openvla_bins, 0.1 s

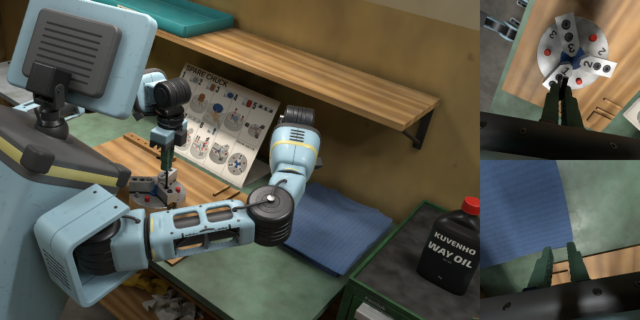R 120 83 1343, -11 86 50, -65 32 -69, 22. L -196 13 1356, -14 85 51, 39 -42 82, 6. Base. Camera 893, 11 -86 -50

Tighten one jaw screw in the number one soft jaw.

128 128 128 128 128 128 51 128 128 128 128 128 128 0 128 128 128
